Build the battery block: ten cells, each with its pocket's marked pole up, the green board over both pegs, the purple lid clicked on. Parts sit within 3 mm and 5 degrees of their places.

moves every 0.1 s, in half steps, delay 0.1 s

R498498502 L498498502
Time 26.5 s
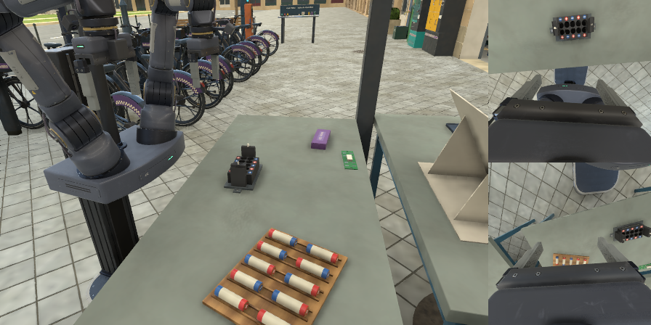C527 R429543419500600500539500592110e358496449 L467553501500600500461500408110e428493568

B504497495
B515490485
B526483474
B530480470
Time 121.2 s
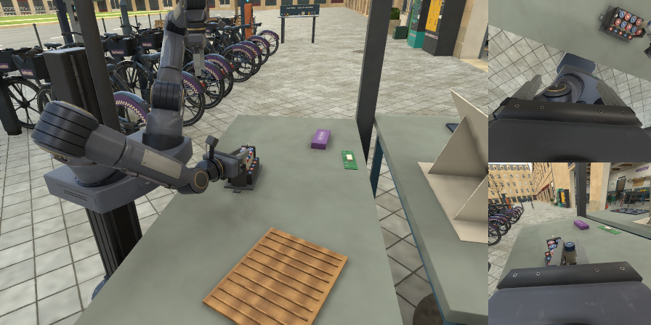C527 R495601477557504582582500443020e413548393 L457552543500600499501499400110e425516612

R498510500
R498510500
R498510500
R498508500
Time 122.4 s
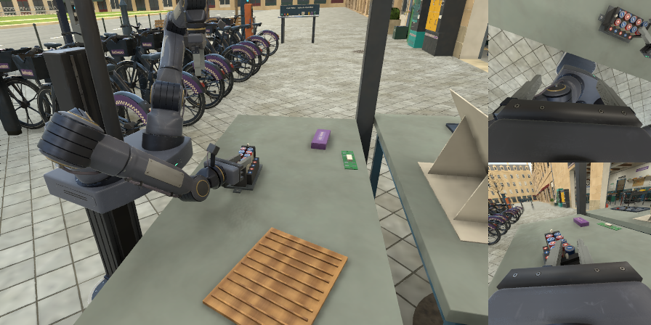C527 R495607477557504582582500443030e415553392 L457552543500600499501499400110e425516612

hold
hold
hold
hold
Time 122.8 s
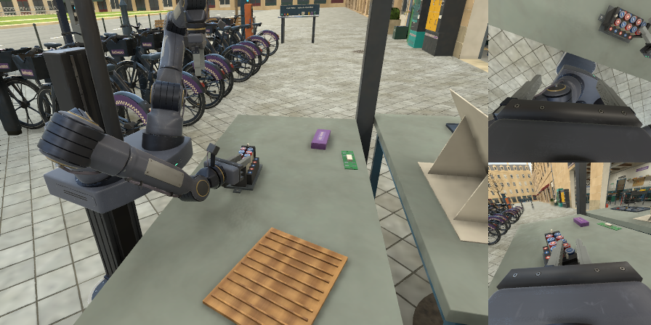C527 R495607477557504582582500443025e415553392 L457552543500600499501499400110e425516612

hold
hold
hold
hold
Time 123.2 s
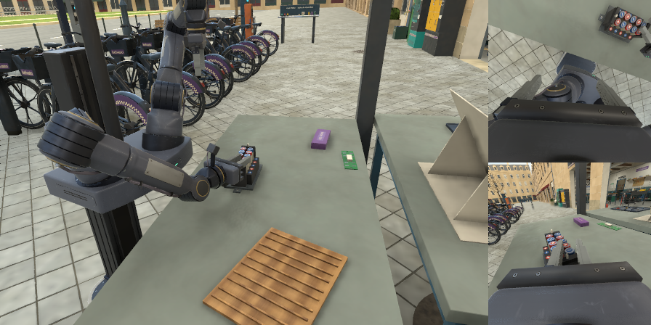C527 R495607477557504582582500443025e415553392 L457552543500600499501500400110e425516612

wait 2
R498478500
R498454500
R496430501
R498420500
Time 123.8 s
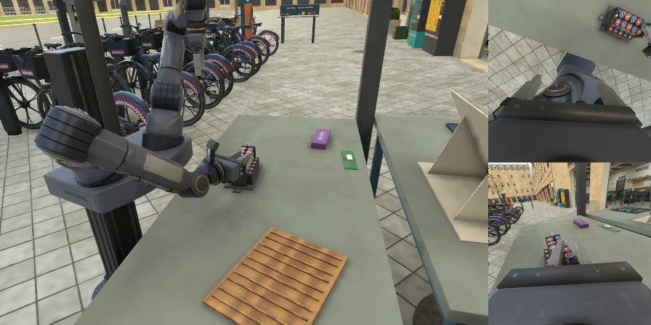C527 R495602477557504582582500443025e414549393 L457552543500600500501500400110e425516612

R498428500
R498446502
R498472500
R498488500
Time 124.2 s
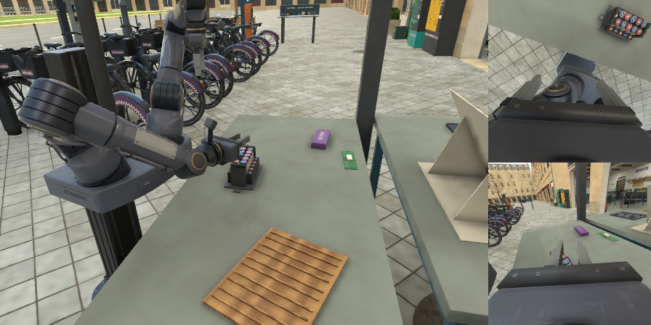C527 R495588477557504582582500443025e409538395 L457552544500600499501500400110e425516612

hold
hold
B500500499
B497501493
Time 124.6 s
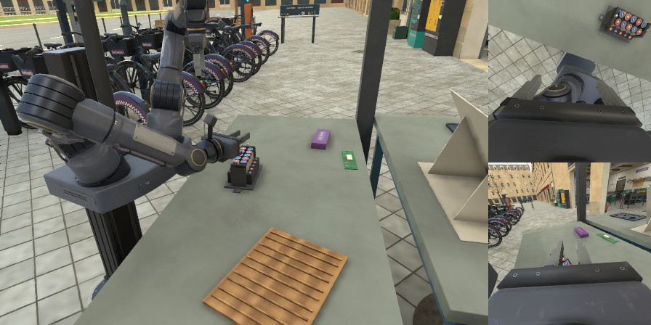C527 R495586477557504582582500443025e409537396 L457552543500600500501500400110e425516612

R498500500 B493503480
B488505465
B483507452
B479508442
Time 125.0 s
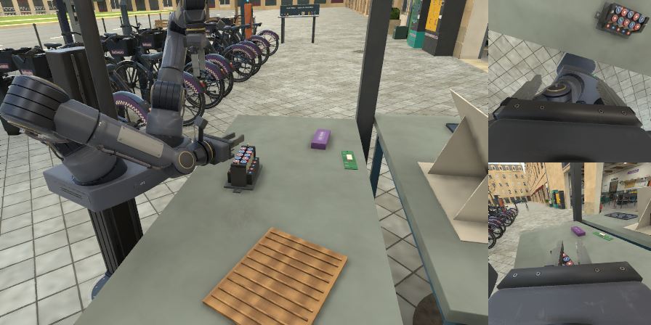C527 R490587472563504578578500437025e400537397 L456552541500600500494500400110e429516612

B476510433
B474511428
B473511425
B474511427
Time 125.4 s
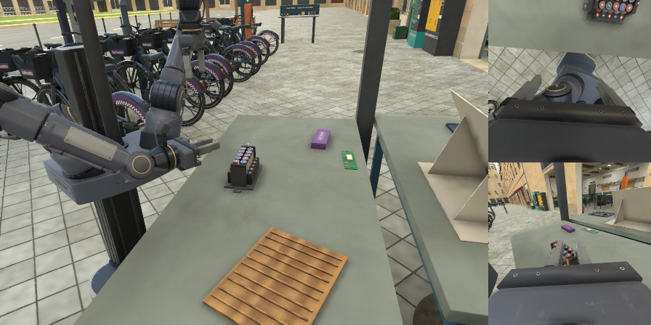C527 R472587461577504564564500423025e371537404 L453552535500600500474500403110e440516610

B475511429
B478509437
B481508445
B485506458
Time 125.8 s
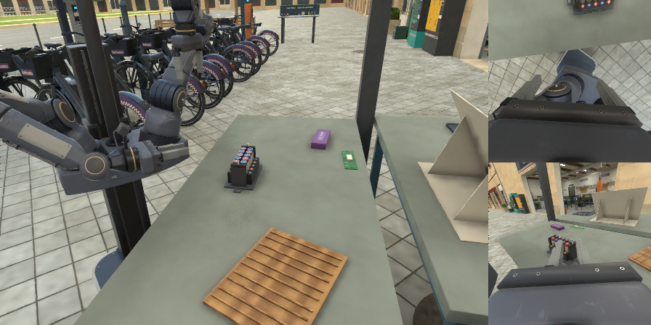C527 R453587453588504547547500412025e342537418 L449552530500600500455499411110e452516605

B489504470
B495502485
B498502491
B497504485
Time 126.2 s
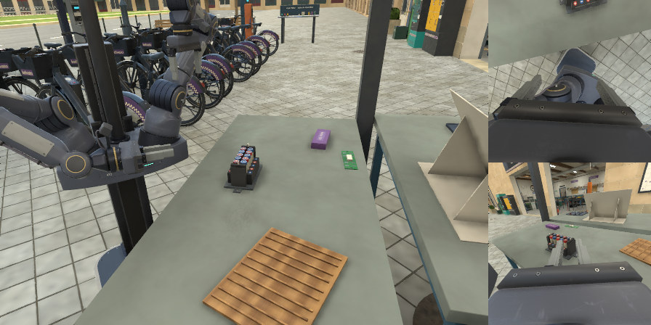C527 R446587451592504540540500408025e330537427 L448552528500600500449499414110e457516602

B494508471
B491512456
L499500504500500500500 B490515445
B488517435
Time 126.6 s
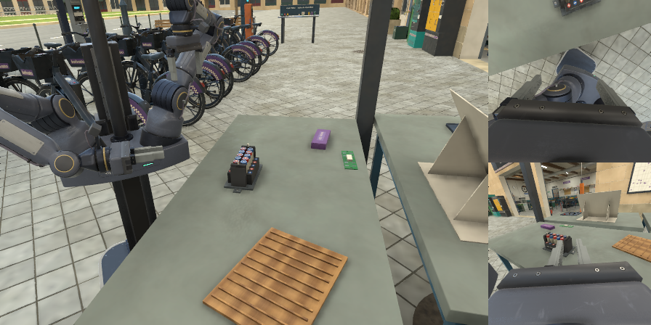C527 R439587449595504531531500405025e323537434 L448552525500600500441500420110e463516599

B487519429
B486520425
B486520425
B487519429
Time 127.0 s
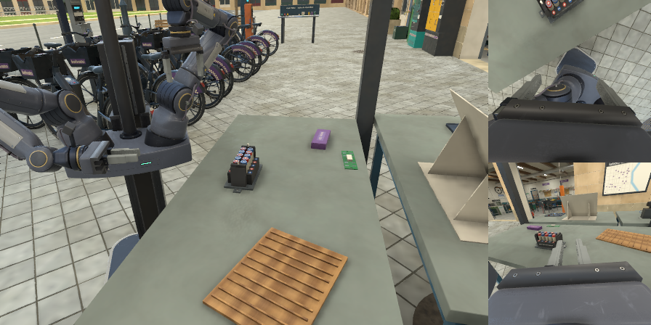C527 R422587445599504510510500401025e306537454 L448552517500600500425500434110e477516587

B488518435
B489515445
B491512456
B494508468
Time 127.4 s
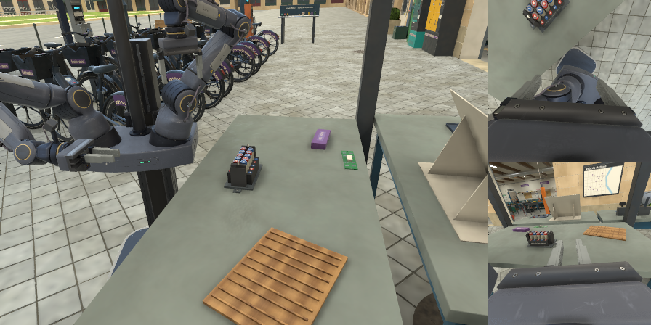C527 R408587445600504492492500400025e295537477 L446553512499600500414500449110e488516574

L498498502 B497505482
hold
hold
hold
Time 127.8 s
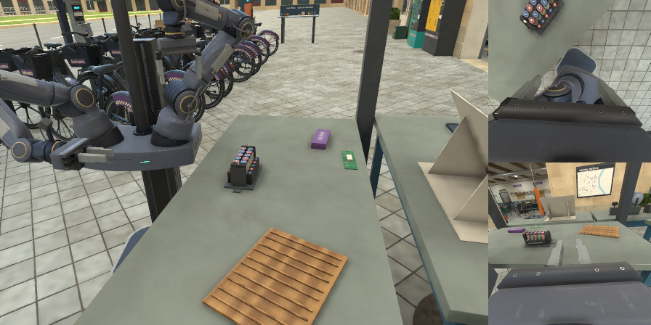C527 R405587445599504487487500401025e292537484 L446552510500600500412500453110e492516569

hold
hold
L530494503500496500500
L563492504500490500493
L595504503500476500500
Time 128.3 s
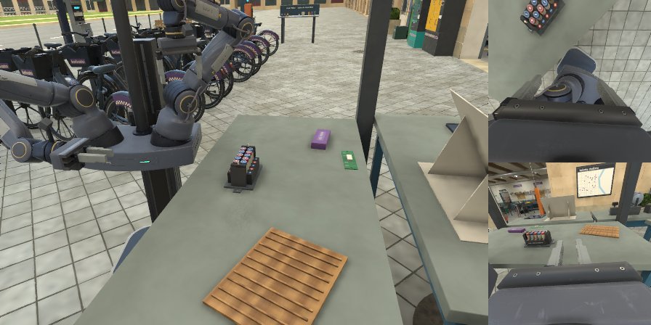C527 R404587445599504487487500401025e292537484 L448552510500600500412500452110e492517570

L613518503500460498487e476514567
L616526504500450498500e447494574
L614528506500444498493e448488557
L612530505500442498500e466492532
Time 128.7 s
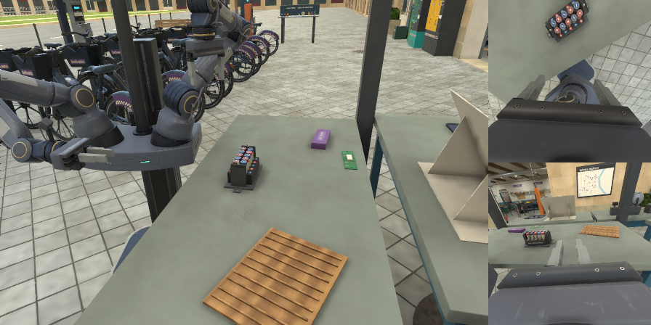C527 R405587445599504488488500401025e292537484 L470555511499600500428500431097e488520583

L614534505500440498494e477492516
L613536503500440498500e480486503
L612536503500442498493e483480489
L610538503500442498500e487476478
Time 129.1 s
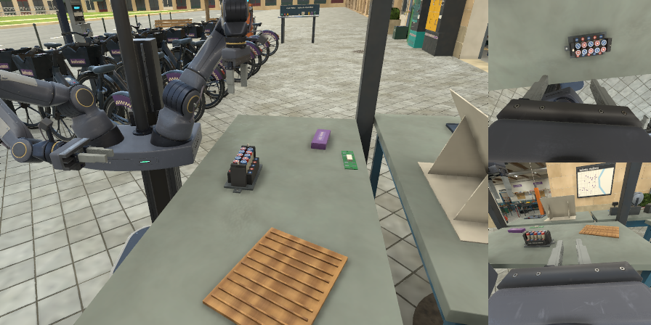C527 R405587445599504487487500401025e292537484 L494562511499600500463500407084e482518587

L607538502500442498494e493474469
L611540501500440498500e498474457
L611542501500442498493e506476447
L609542502499442496500e518484443
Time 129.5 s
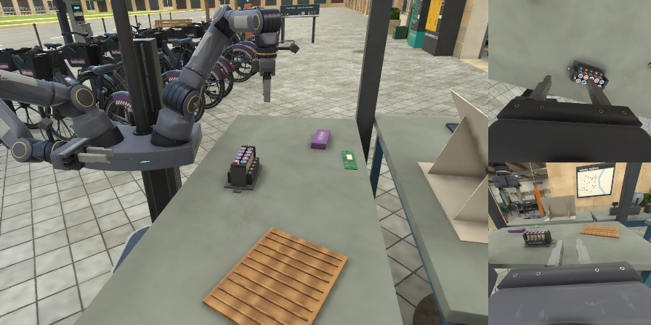C527 R405587445599504487487500401025e292537484 L517571512499600500505500400071e480513581

L607542502499442496494e533500445
L605544502500442498500e551520453
L607546502500442498493e564540465
L605550502499442496500e569554470
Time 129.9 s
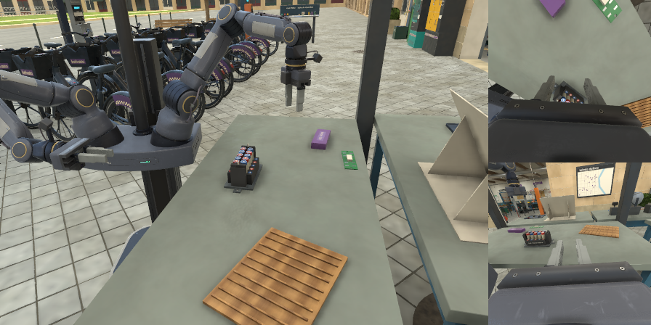C527 R405587445599504487487500401025e292537484 L540580513499600500546501411058e488513570

L605554500499440496494
L600554499500440498500
L600556499500440498493
L598562500500442498500
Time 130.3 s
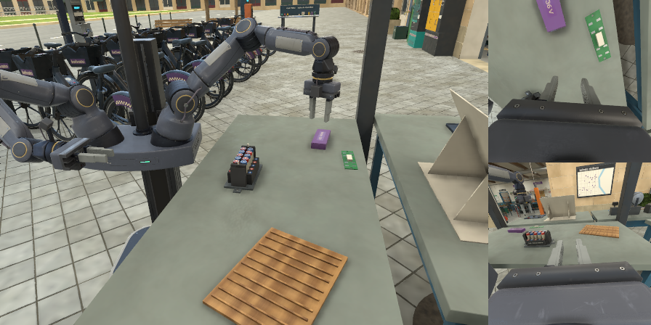C527 R405587445599504487487500401025e292537484 L562592513499600500578501438045e503526563

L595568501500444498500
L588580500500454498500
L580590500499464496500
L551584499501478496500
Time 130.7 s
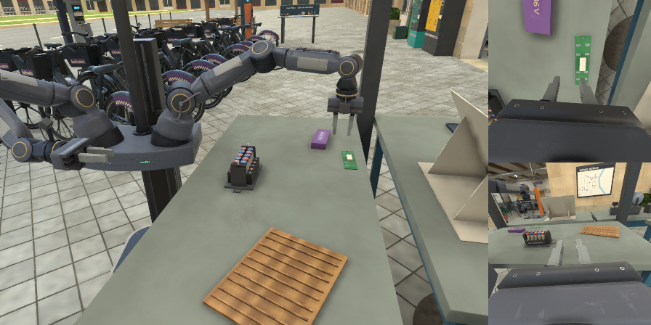C527 R405587445599504487487500401025e292537484 L582607514499600500596501473038e515545552

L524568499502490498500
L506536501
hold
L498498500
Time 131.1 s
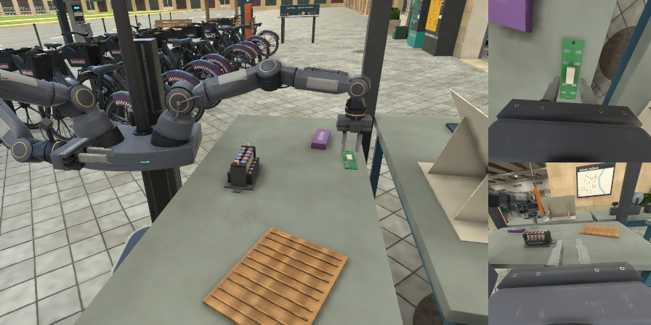C527 R405587445599504487487500401025e292537484 L590622514499600501598501483038e519557546

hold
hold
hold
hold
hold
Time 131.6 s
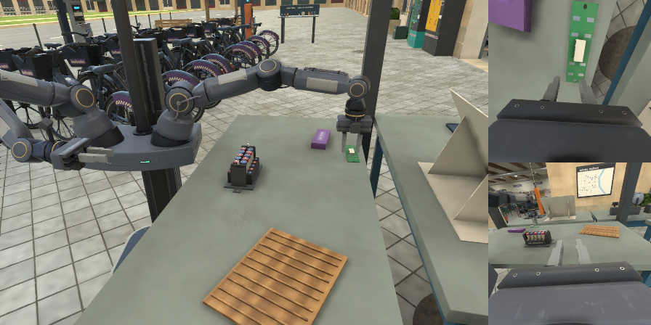C527 R405587445599504487487500401025e292537484 L590622514500600500598500483038e519557546

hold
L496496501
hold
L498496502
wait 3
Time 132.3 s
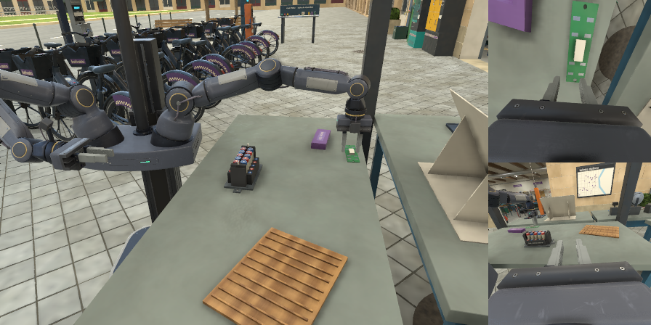C527 R405587445599504487487500401025e292537484 L590622514500600500598500483038e519557546

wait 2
L507498523
L517502547
L525510564
L527520562
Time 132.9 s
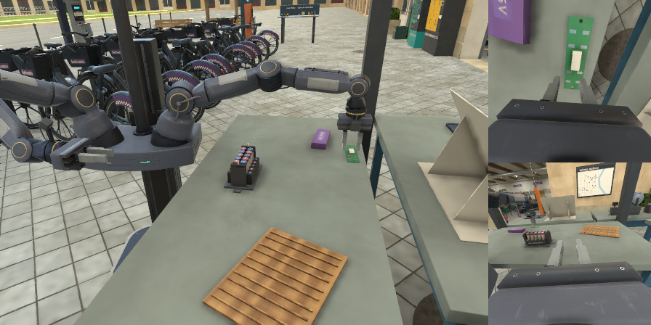C527 R405587445599504487487500401025e292537484 L592622520500600500598500483038e519558547

L518530541
L506534519500500500462
L499522506
hold
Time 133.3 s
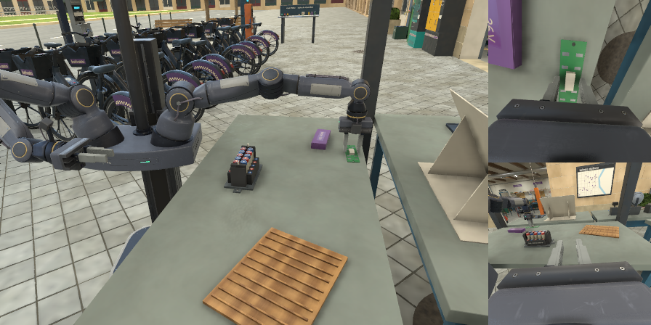C527 R405587445599504487487500401025e292537484 L596629527499600500598501483038e520565547

hold
hold
hold
L496492501500502498500
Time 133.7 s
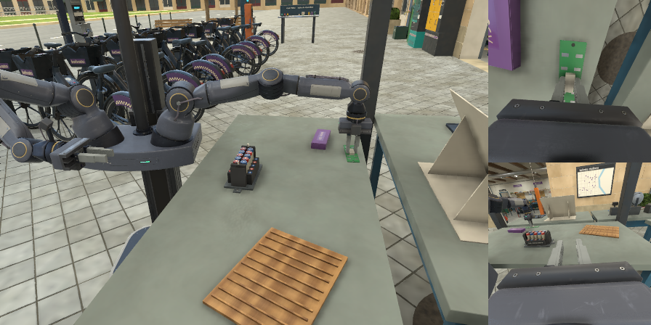C527 R405587445599504487487500401025e292537484 L596629527500600500598500483017e520565547

L487468497500506498500
L474444494500514500500
L456436488498530500500
L443446482498546500500
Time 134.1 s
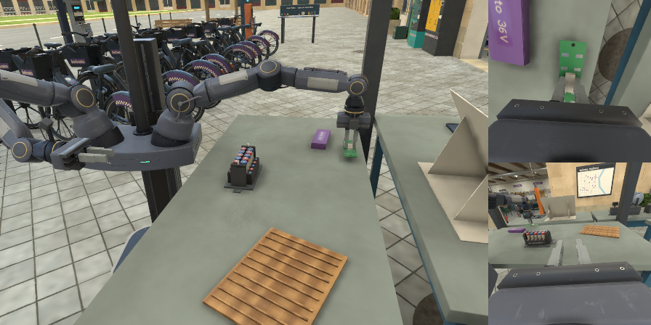C527 R405587445599504487487500401025e292537484 L592622526500600500597500475017e519559551

L438456479500556500500
L438466479500560502500
L440472481500558502500
L443474482500558502500
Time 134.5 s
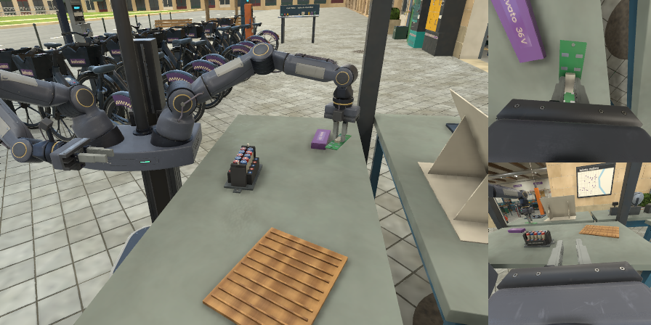C527 R405587445599504487487500401025e292537484 L579613521500600500579500438017e514545561

L442476480500558500500
L440476481498560500500
L440478481498558502500
L440480481500556502500
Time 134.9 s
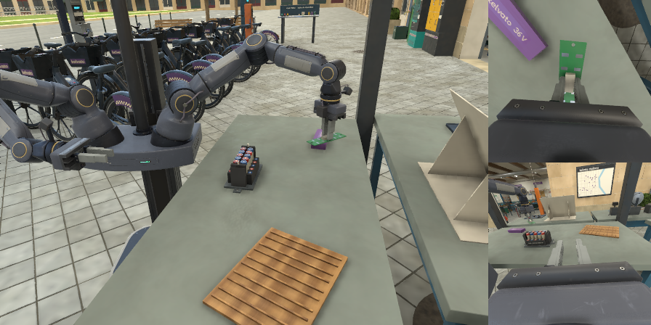C527 R405587445599504487487500401025e292537484 L567609517500600500545500411017e509537566

L440480479500556500500
L438480479500558500500
L436480482500560500500
L438482481500558500500
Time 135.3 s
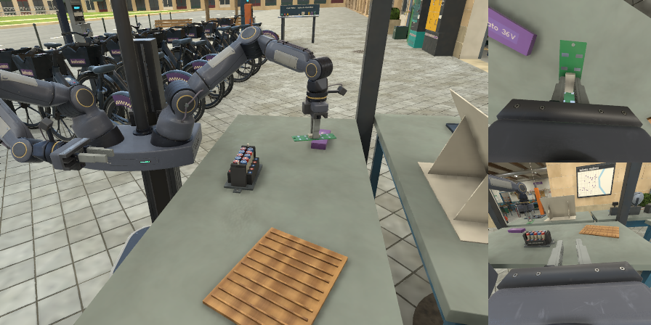C527 R405587445599504487487500401025e292537484 L554605512500600500503500400017e504532569

L440484481500556502500
L440484479500558502500
L438484479500558500500
L438484481500558500500
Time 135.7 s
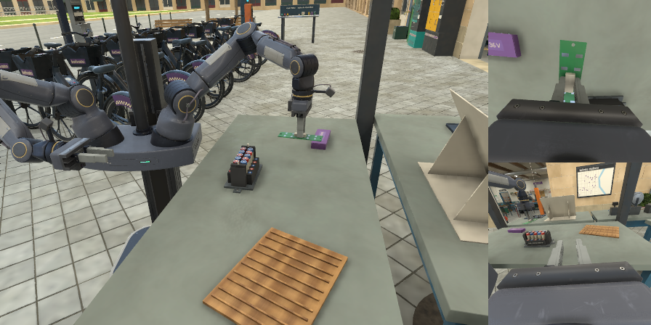C527 R405587445599504487487500401025e292537484 L542602507500600500461501408017e501528571

L438486481500558502500
L438486479498558502500
L438488479498558500500
L438488481500556500500
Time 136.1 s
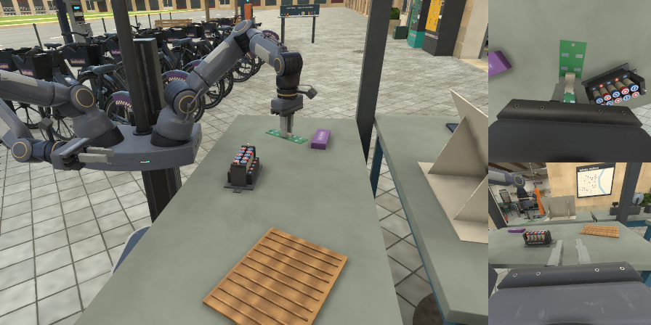C527 R405587445599504487487500401025e292537484 L529599502500600500426500433017e499526573

L436488480500558500500
L435488478500560500500e508508498
L438492479500558500500e513514495
L436494480500558502500
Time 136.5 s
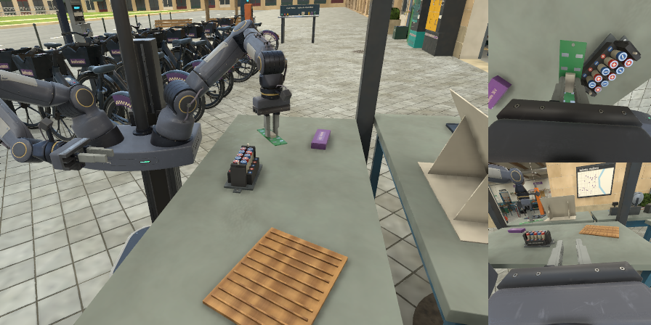C527 R405587445599504487487500401025e292537484 L516597497501600500404501471017e499526573

L431494477500558502500
L429496475500556500500
L425506476500546500500e515506474
L429518477500530500500e516506470
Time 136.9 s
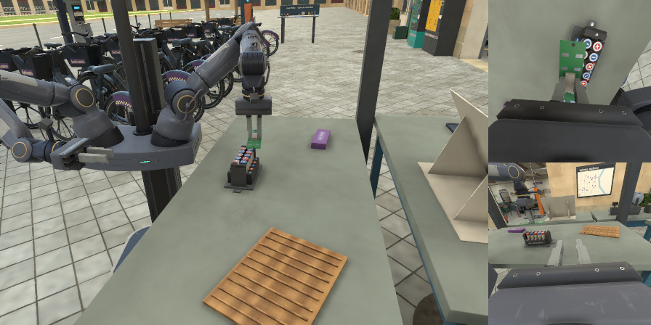C527 R405587445599504487487500401025e292537484 L501597492501600500401500512017e501527570

L456530486498514500500
L483534496
L497522503500500502500
hold
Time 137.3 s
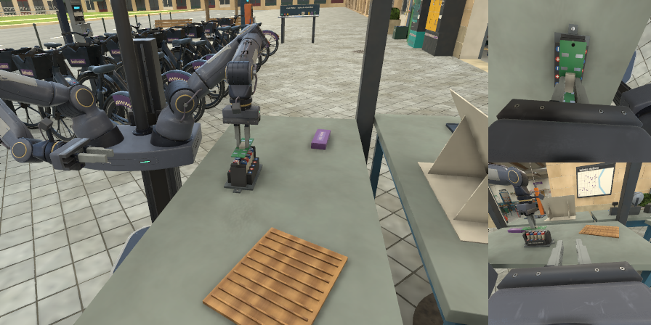C527 R405587445599504487487500401025e292537484 L494603489500600500402500522017e504529565

L500500500500500500500
hold
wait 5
L498498498
L499502496
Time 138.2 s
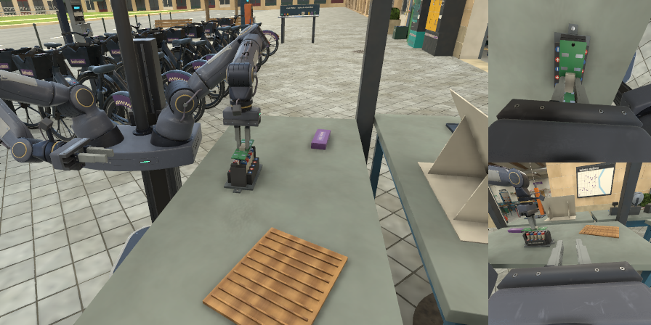C527 R405587445599504487487500401025e292537484 L494604489500600500402500522017e504529565

L500504498
L498506502
L497508503
L498510502
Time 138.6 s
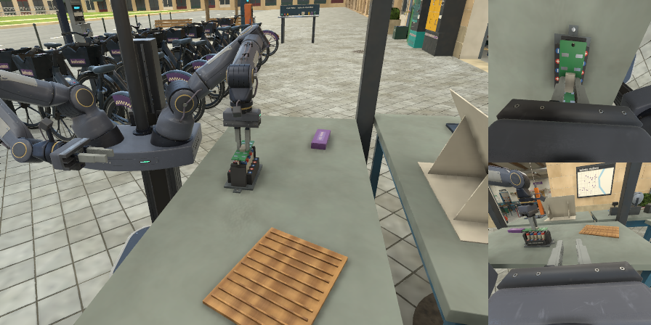C527 R405587445599504487487500401025e292537484 L494605488500600500402500522017e505530564

L498510502
L498510502
L498508502
L498506502500502500515
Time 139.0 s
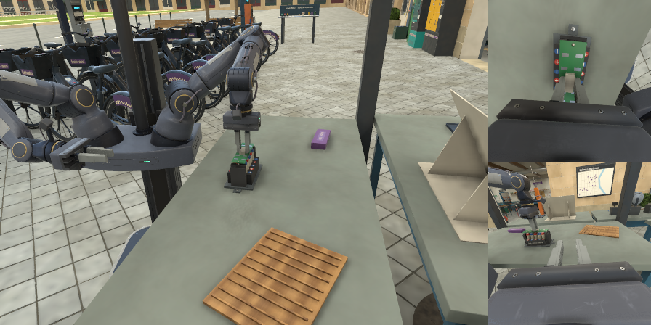C527 R405587445599504487487500401025e292537484 L494607488500600500402500522017e505530563

hold
hold
hold
hold
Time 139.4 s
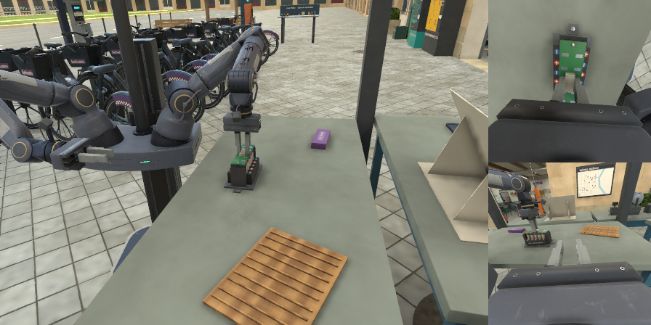C527 R405587445599504487487500401025e292537484 L494608488500600500403500523017e506531563

hold
hold
hold
L500468502
L506436507500500500507e484484518
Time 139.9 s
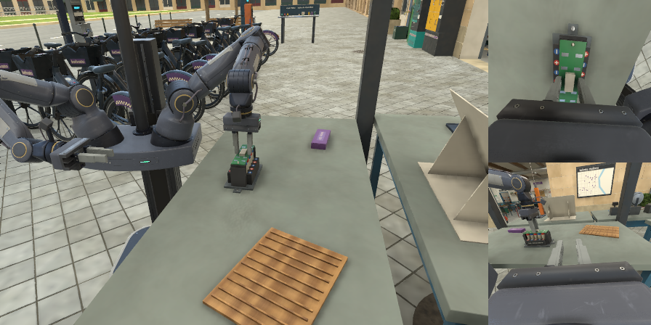C527 R405587445599504487487500401025e292537484 L494608488500600500403500523032e506531563

L529420526e481490541
L552430549500502500514e481502560
L578452570e484520573
L593476583500504500515e487534577
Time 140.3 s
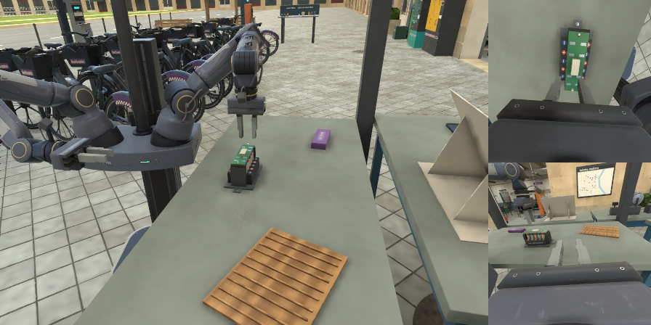C527 R405587445599504488488500401025e292537484 L499594493500600500403500523037e502529571

L603496589500504500500e490540572
L600508588502504500507e489536560
L601518590502504498500e489538552
L601524590500506498507e492540545
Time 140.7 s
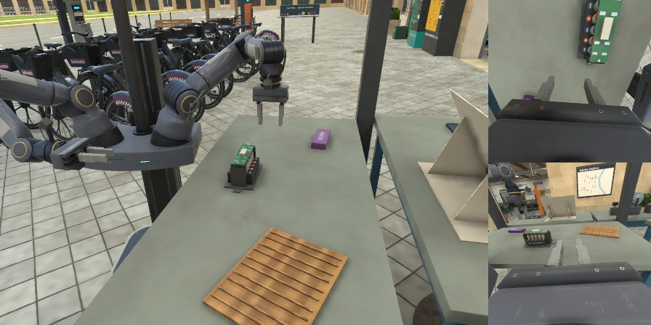C527 R405587445599504488487500401025e292537484 L520592511499600500403499526059e499536586

L601530590e494538536
L600534588502504500507e498538527
L598538586502504500500e503538520
L598540586502504498507e507538513
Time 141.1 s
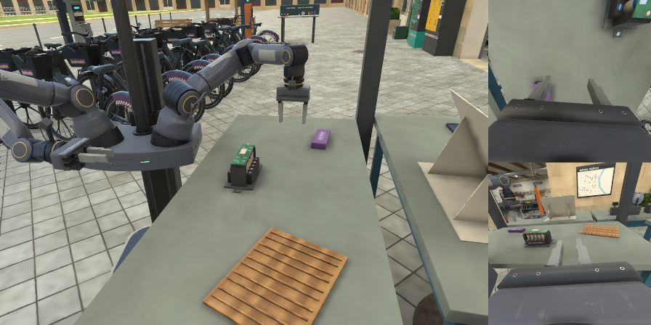C527 R405587445599504487487500401025e292537484 L541598529499600500404500529073e498545594

L595544585502504498500e510540508
L593550583500504498500
L587554576500504498500
L582560571502504498500
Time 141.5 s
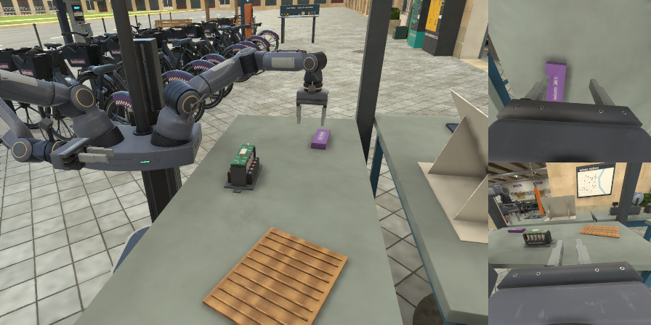C527 R405587445599504487487500401025e292537484 L561607547499600499405500532080e500553596

L553556545
L528550524
L509528510
hold
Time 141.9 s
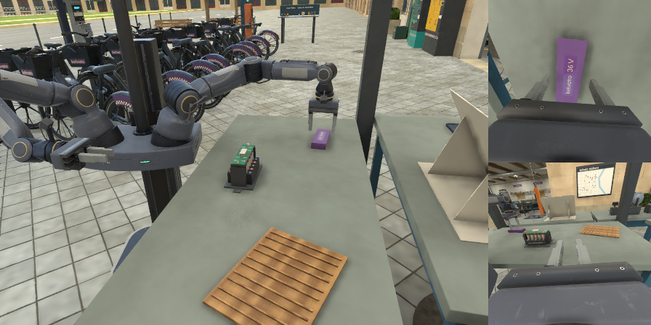C527 R405587445599504487487500401025e292537484 L573619557500600500406500534080e504561594

L498500500
hold
hold
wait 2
L498514500500500500490
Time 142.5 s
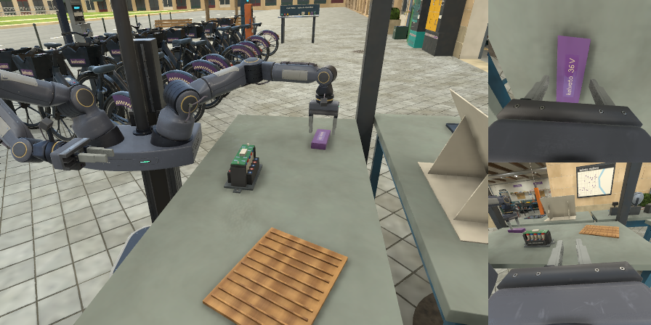C527 R405587445599504487487500401025e292537484 L574621558500600500406500534080e504562594

L498528500
L498534500
L498530500
L496518501
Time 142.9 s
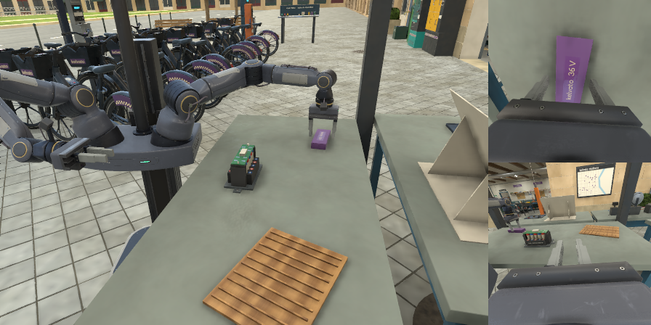C527 R405587445599504487487500401025e292537484 L574626557500600500406500534079e504564594

L498504500500502500474
L498498502
hold
hold
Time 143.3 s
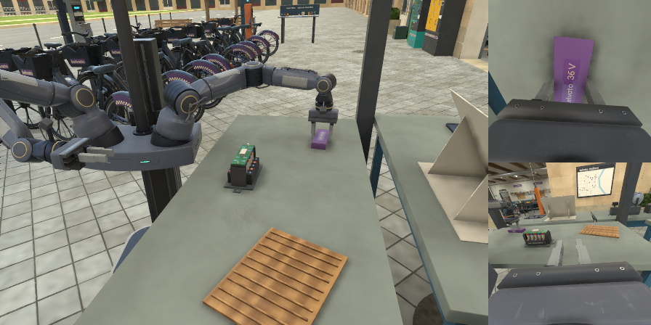C527 R405587445599504487487500401025e292537484 L573628557500600500406500535056e504565594

L498492500
L490470494e497492503
L478442485500498500500
L453428464
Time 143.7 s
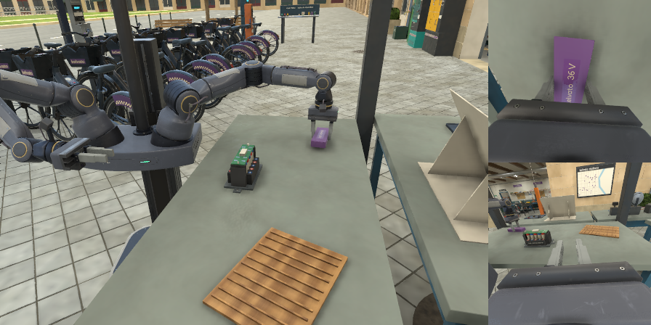C527 R405587445599504487487500401025e292537484 L572624556500600500406500534056e504565594

L427430441500496500500
L412438428
L404446422498496500500
L401454418498494502500e489466498
